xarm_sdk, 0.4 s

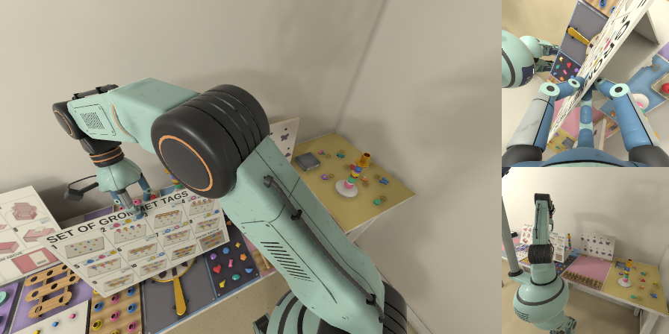R 404 337 1113, -35 -1 -94, 94 0 -35, 0, tips 0 -9 147, 6 5 146, -6 5 146. Base. Head -25 47. Camera 42 177 1562, 62 -29 -73, -42 -91 0
arm.set_servo_cartesian([403.7, 336.7, 1112.6, -159.7, 0.7, 90.4])
arm.set_gripper_position(2)
arm.move_thumb(0.0, -9.1, 147.0)
arm.move_index(5.9, 5.0, 146.0)
arm.move_middle(-5.6, 5.1, 146.2)
base.move(0.0, 0.0, 0.0)
head.move(-25.0, 47.0)

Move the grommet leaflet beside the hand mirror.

arm.set_servo_cartesian([407.1, 353.4, 1098.0, -159.8, 0.4, 90.3])
arm.set_gripper_position(0)
arm.move_thumb(0.0, 2.7, 140.8)
arm.move_index(-6.5, -3.6, 137.5)
arm.move_middle(6.7, -3.6, 138.0)
base.move(-0.1, -0.1, 0.0)
